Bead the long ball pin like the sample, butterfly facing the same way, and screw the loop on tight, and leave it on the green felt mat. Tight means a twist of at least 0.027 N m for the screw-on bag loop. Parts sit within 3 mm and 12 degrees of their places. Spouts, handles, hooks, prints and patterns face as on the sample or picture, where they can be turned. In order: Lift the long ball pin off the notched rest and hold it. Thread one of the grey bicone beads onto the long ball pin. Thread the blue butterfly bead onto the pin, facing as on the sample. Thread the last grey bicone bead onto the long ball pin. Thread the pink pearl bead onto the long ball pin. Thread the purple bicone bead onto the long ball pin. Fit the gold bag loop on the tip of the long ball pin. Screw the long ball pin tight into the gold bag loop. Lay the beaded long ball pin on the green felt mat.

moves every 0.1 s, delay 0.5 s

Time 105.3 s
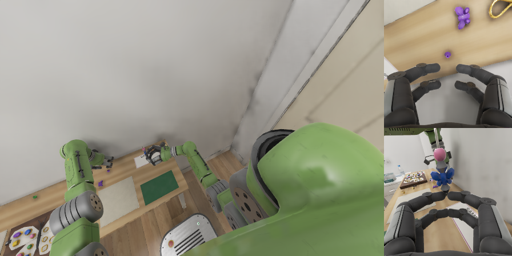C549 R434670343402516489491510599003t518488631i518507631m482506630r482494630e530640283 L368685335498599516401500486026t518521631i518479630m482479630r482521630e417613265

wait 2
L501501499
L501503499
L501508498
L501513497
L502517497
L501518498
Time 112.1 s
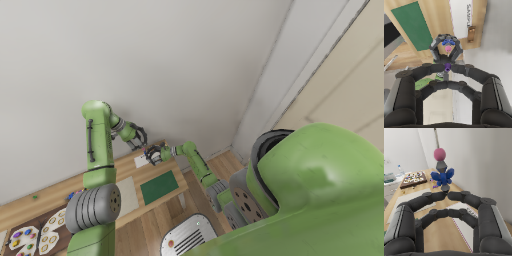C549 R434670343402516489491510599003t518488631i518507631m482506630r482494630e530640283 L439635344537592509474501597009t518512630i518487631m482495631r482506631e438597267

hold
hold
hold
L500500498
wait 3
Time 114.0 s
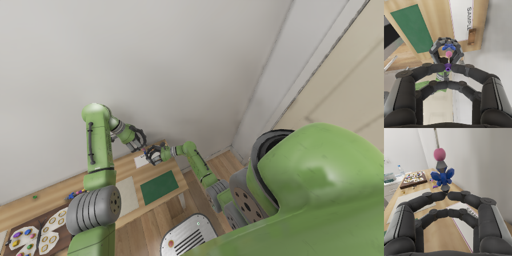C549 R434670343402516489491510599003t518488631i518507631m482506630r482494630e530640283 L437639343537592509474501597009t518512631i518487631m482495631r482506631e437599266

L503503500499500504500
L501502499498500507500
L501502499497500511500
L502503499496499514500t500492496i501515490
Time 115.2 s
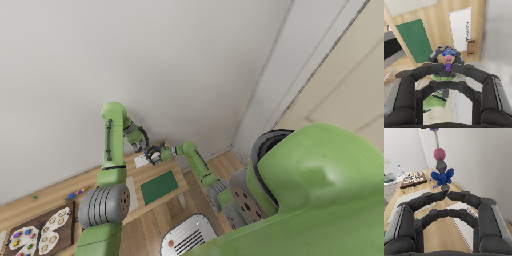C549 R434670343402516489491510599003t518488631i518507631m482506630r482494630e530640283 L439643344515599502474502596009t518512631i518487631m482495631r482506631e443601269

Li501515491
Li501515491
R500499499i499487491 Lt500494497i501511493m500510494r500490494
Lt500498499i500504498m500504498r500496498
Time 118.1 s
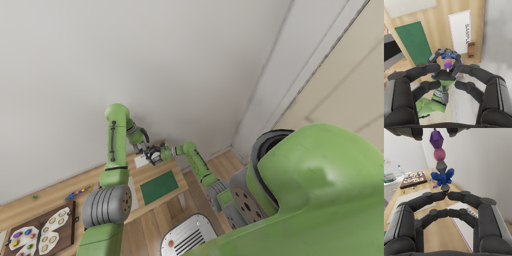C549 R434670343402516489491510599003t518489631i518507631m482506630r482494630e530640283 L438645344515599503473501596026t518521631i518479630m482479631r482521631e443602268

Ri499487491 L463516453504492497500
Ri499487491 L467520450504491496500
Ri499487491 L469522450504490495500e497524460
Ri499487491e499498502 L471523450504489494500e499525463
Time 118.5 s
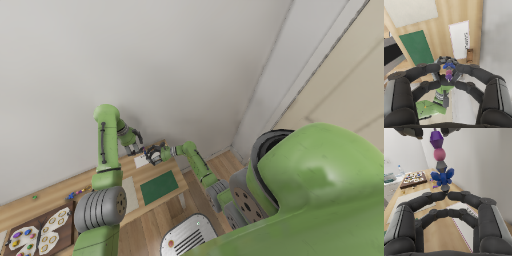C549 R434670343402516489491510599003t518489631i518507631m482506630r482494630e530640283 L426644338516599503472501596026t518521631i518479630m482479631r482521631e437602263

Ri499487491 L471524450504489494500e501521466
Ri499487491 L471524450504489493500
Ri499487491 L472526450504489493500
Ri499487491 L472523450504490493500
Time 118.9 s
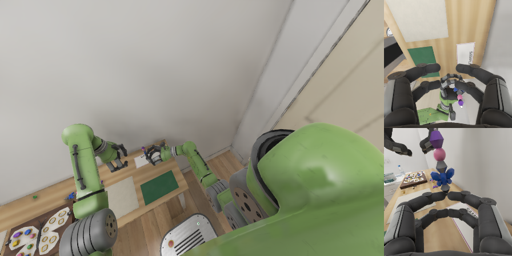C549 R434670343402516489491510599003t518489631i518507631m482506630r482494630e530640284 L411651320520597511461497592026t518521631i518479630m482479631r482521631e436611246

Ri499487491 L472524450503490493500
Ri499487491 L472524450503490493500
Ri499487491 L472525450503491493500
Ri499487491 L473525452502492494500
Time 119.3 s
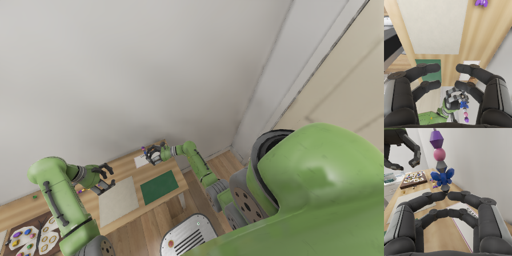C549 R434670343402516489491510599003t518489631i518507631m482506630r482494630e530639284 L399660300527594522447496585026t518521631i518479630m482479631r482521631e437619232

Ri499487491 L475525455502493495500
Ri499487491 L483524465501495497500
Ri499487491 L490522477500497498500
Ri499487491 L497515490
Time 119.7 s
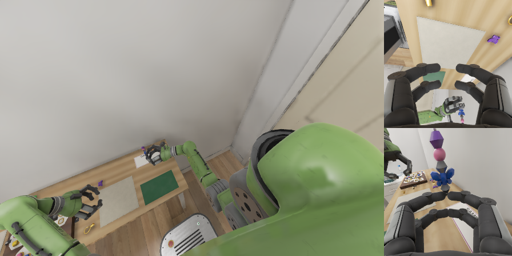C549 R434670343402516489491510599003t518489631i518507631m482506630r482494630e530639284 L388670280533589532435497576026t518521631i518479630m482479631r482521631e436622226

Ri499487491 L501508498
Ri499487491
Ri499487491
Ri499487491
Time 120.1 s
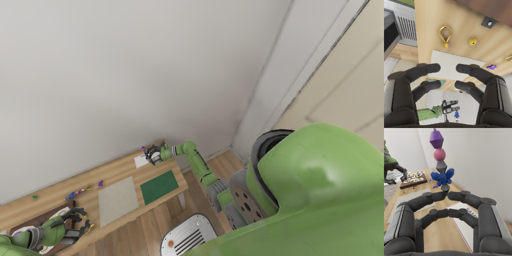C549 R434670343402516489491510599003t518489631i518507631m482506630r482494630e530639284 L379680263536585538428500569026t518521631i518479630m482479631r482521631e432625223

Ri499487491
Ri499487491
Ri499487491
Ri499487491
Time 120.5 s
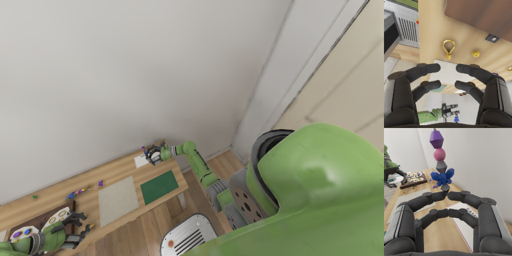C549 R434670343402516489491510599003t518489631i518507631m482506630r482494630e530639284 L379684262536585538428500569026t518521631i518479630m482479631r482521631e431626223

Ri499487491
Ri499487491
Ri499487491
Ri499487491
Ri499487491 L501500500
Ri499487491
Ri499487491 L501499500
Ri499487491
Ri499487491
Ri499487491
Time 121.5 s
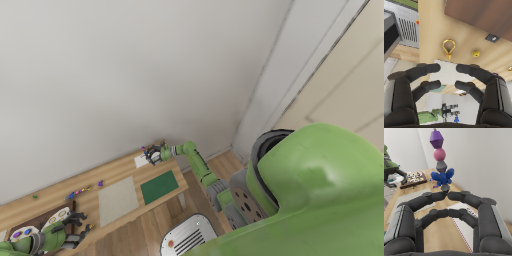C549 R434670343402516489491510599003t518489631i518507631m482506630r482494630e530639284 L379684262536585537428500569026t518521631i518479630m482479631r482521631e431626223

Ri499487491
Ri499487491 L501501500
Ri499487491 L502502500
Ri498487491 L502506501500499500500
Ri498487491 L503511502
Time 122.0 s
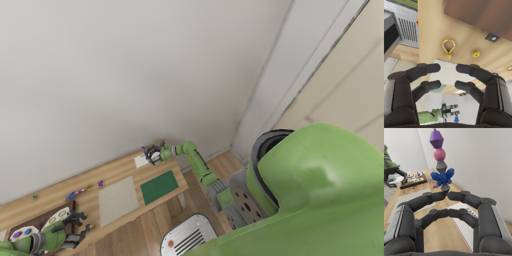C549 R434670343402516489491510599003t518489631i518507631m482506630r482494630e530639284 L379684262536585537428500569026t518521631i518479630m482479631r482521631e431626223

Ri498487491 L504516503501498500500
Ri498487491 L505517504501498501500
Ri498487491 L506517505
Ri498487491 L506514506
Ri498487491 L505510504
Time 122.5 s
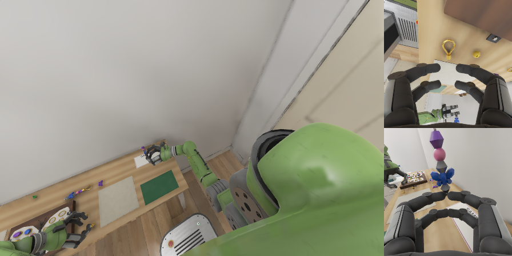C549 R434670343402516489491510599003t518489631i518507631m482506630r482494630e530639284 L379686263536585538427501568026t518521631i518479630m482479631r482521631e432627223

Ri498487491 L503505502
Ri498487491
Ri498487491 L501500500
Ri498487491 Lt500498499i500501500m500502499r500498499
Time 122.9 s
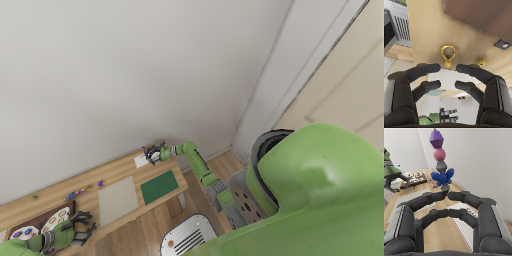C549 R434670343402516489491510599003t518489631i518507631m482506630r482494630e530639284 L381693265535585539426500567026t518521631i518479630m482479631r482521631e434630223

Ri498487491 Lt500495499i500505500m500506499r500494499
Ri498487491 Lt500495500
Ri498487491 Li500505500m500505500r500495500
Ri498487491 Lt500498500i500505500m500505500r500495500
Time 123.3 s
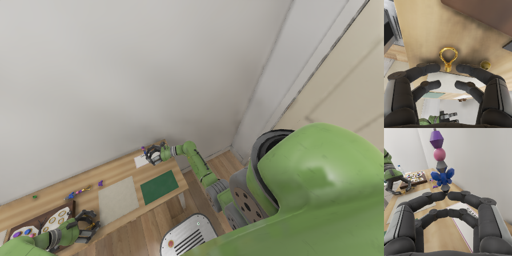C549 R434670343402516489491510599003t518489631i518507631m482506630r482494630e530639284 L382695266535585539426500567026t518521631i518479630m482479631r482521631e434631223

Ri498487492 Lt500498500i500505500m500505500r500495500
Ri498487492 Lt500497500i500505500m500505500r500495500
Ri498487491 Lt500496500i500505500m500505500r500495500
Ri498487491 Lt500496500i500502500m500505500r500495500
Ri498487491 Lt500501500i500499500m500505500r500495500
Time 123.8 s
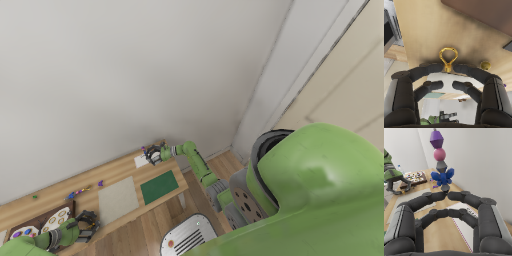C549 R434670343402516489491510599003t518489631i518507631m482506630r482494630e530639284 L382695266535585539426500567015t518516631i518484630m482485630r482515630e434631223

Ri498487491 Lt500499499i500502499m500501500r500499500
Ri498487491 Lt500496497i500509495m500505496r500495496
Ri498487491 Lt500492495i500514492m500510492r500490492
Ri498487491 Lt500491494i500515491m500512491r500488491
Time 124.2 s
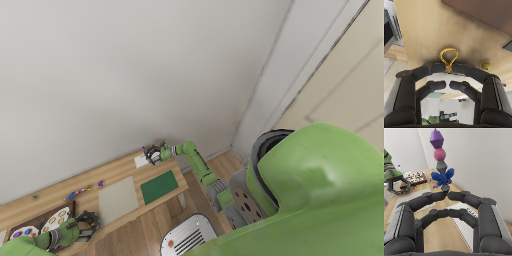C549 R434670343402516489491510599003t518489631i518507631m482506630r482494630e530639284 L382695266535585539426500567008t518513631i518489631m482491630r482509630e434631223

Ri498487491 Lt500491495i500514492m500511493r500489493
Ri498487491 Lt500490495i500515492m500512493r500488493
Ri498487491
Ri498487491 Li500515491
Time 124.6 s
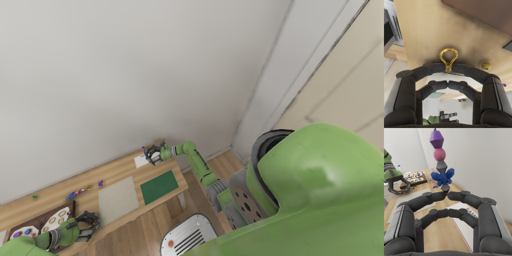C549 R434670343402516489491510599003t518489631i518507631m482506630r482494630e530639284 L382695266535585539426500567006t518512630i518490630m482494629r482506630e434631223

Ri498487491
Ri498487491
Ri498487491 L501498500
Ri498487491 L501495500
Ri498487491 L502485503500499499500
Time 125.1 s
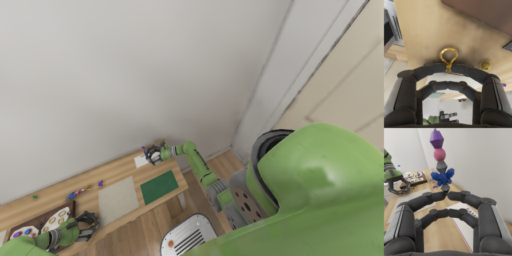C549 R434670343402516489491510599003t518489631i518507631m482506630r482494630e530639284 L382695266535585539426500567006t518512631i518490631m482494629r482506629e434631223

Ri498487491 L504475507499497497500
Ri498487491 L509469517496491492500
Ri498487491 L513467529492484485500
Ri498487491 L515468536489479480500
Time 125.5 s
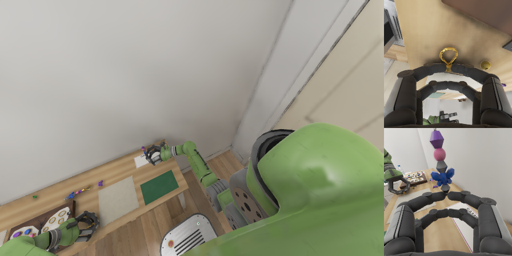C549 R434670343402516489491510599003t518489631i518507631m482506630r482494630e530639284 L382695266535585539426500567006t518512631i518490631m482494629r482506629e434631223

Ri498487491 L515471538487476478500
Ri498487491 L515474538485476476500
Ri498487491 L514476536484476476500
Ri498487491 L513477534483476476500
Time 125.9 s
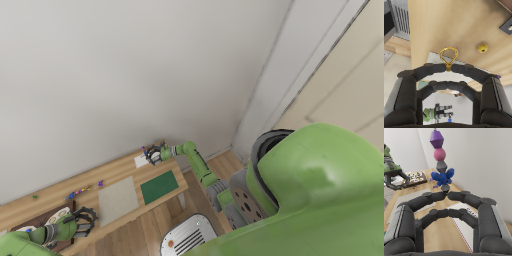C549 R434670343402516489491510599003t518489631i518507631m482506630r482494630e530639284 L385683273539584539419512557006t518512631i518490631m482494629r482506629e433625225

Ri498487491 L513479532482476476500
Ri498487491 L514481531480477476500
Ri498487491 L514482531478478476500e484487520
Ri498487491e499498501 L515482530477479477500e486495520
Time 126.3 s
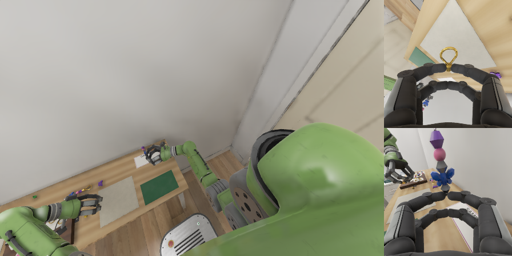C549 R434670343402516489491510599003t518489631i518507631m482506630r482494630e530639284 L391672288552577537415548522006t518512631i518490631m482494629r482506629e427616231

Ri498487491 L515483529477480477500e488498519
Ri498487491 L515483528476481477500e488495520
Ri498487491e500501500 L516484527474482477500e489497520
Ri498487491 L517481527473483478500e491496521
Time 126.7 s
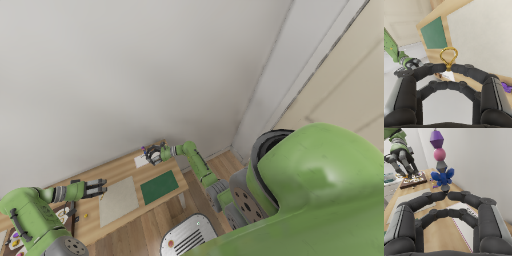C549 R434669343402516489491510599003t518489631i518507631m482506630r482494630e530639284 L396664302565567536436574479006t518512631i518490631m482494629r482506629e420607239

Ri498487491e499499501 L519482527473484478500e492497521
Ri498487491e499498502 L521481528472486478500e494497521
Ri498487491e499497502 L522480529471487479500e495497522
Ri498487491e499498502 L524479530471488480500e498497523
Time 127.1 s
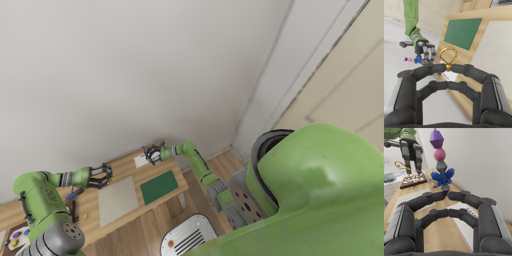C549 R434669343402516489491510599003t518489631i518507631m482506630r482494630e530639284 L403656314576556533472574439006t518512631i518490631m482494629r482506629e415605247

Ri498487491e499498502 L527479531471489481500e501499522
Ri498487491 L533481531473491483500
Ri498487491 L538485529477493485500
Ri498487491 L538492522485495490500
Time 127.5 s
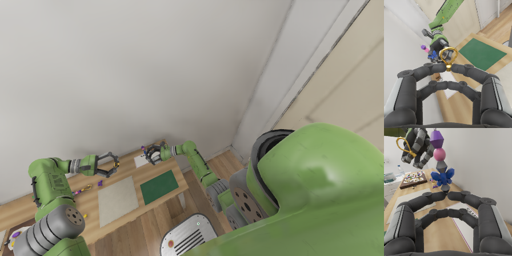C549 R434669343402516489491510599003t518489631i518507631m482506630r482494630e530638284 L411648326585543529507547412006t518512631i518490631m482494629r482506629e413604256

Ri498487491 L534499514
Ri498487491 L524502506
Ri498487491 L514502502
Ri498487491
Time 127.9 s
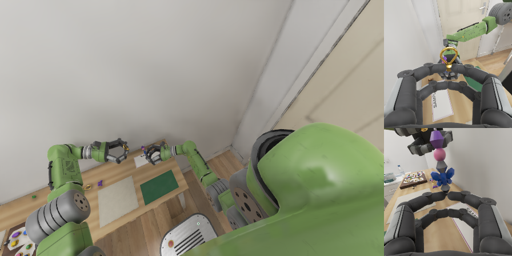C549 R434669343402516489491510599003t518489631i518507631m482506630r482494630e530637284 L424640339591532526525506403006t518512631i518490631m482494629r482506629e415601264

Ri498487491
Ri498487491 L500499499
Ri498487491
Ri498487491
